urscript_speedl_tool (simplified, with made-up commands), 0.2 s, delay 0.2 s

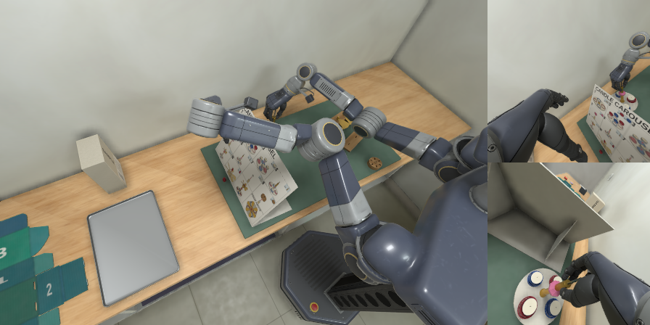R 168 821 728, 1 100 0, -94 1 -33, 13, tips 15 32 125, 24 60 126, 6 61 126, -10 40 66, -21 39 60. L -44 563 470, 17 97 15, 28 10 -96, 96, tips 15 12 123, 21 -106 124, 4 -106 125, -13 -107 122, -28 -104 102. Base. Camera 981, 3 86 51, 100 -4 0

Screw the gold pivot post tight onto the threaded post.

right: speedl(in_tool([-0.001, -0.002, 0.003, 0.01, 0.00, 0.77]), a=5)
right: rq_move(255)
right: set_thumb([0.001, 0.017, -0.008])
right: set_index([-0.001, -0.003, -0.006])
right: set_middle([0.000, 0.000, 0.000])
right: set_ring([0.000, 0.000, 0.000])
right: set_little([0.000, 0.000, 0.000])
left: speedl(in_tool([0.000, 0.000, 0.000, 0.00, 0.00, 0.00]), a=5)
left: rq_move(0)
left: set_thumb([0.000, 0.000, 0.000])
left: set_index([0.000, 0.000, 0.000])
left: set_middle([0.000, 0.000, 0.000])
left: set_ring([0.000, 0.000, 0.000])
left: set_little([0.000, 0.000, 0.000])
set_base([0.000, 0.000, 0.00])
